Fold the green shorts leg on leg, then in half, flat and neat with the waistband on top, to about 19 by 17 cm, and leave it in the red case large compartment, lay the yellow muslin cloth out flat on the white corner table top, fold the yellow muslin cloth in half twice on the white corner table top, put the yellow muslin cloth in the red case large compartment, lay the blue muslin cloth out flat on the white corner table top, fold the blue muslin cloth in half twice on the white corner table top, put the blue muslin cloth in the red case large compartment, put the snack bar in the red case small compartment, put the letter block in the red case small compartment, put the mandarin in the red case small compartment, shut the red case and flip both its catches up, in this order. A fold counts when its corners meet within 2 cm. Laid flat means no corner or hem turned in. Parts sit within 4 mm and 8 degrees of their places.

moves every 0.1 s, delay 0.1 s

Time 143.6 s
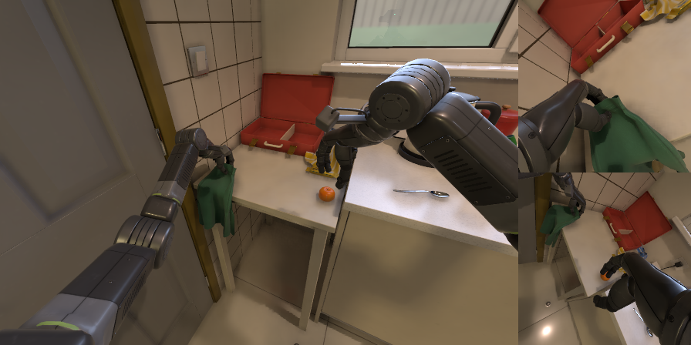C535 R537572345500600500476500597046t515517624i524577625m506578625r490540566l479539560e592565275 L464616418504599510457511410002t516459622i523442625m506443624r490457556l478458551e437593319 E521529

hold
hold
hold
hold
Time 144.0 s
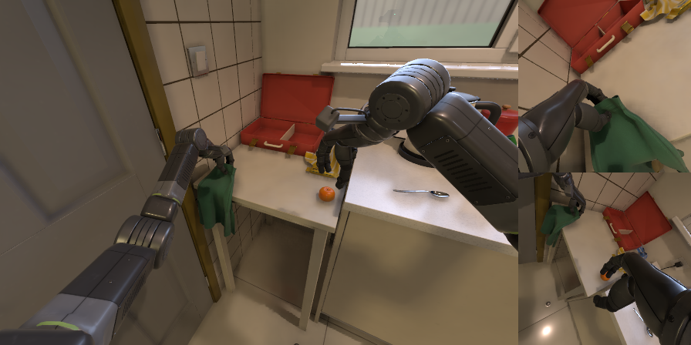C535 R537572345500600500476500597046t515517624i524577625m506578625r490540566l479539560e592565275 L464616418504599510457511410002t516459622i523442625m506443624r490457556l478458551e437593319 E521529

hold
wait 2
B503500500
B511499500
B522498500
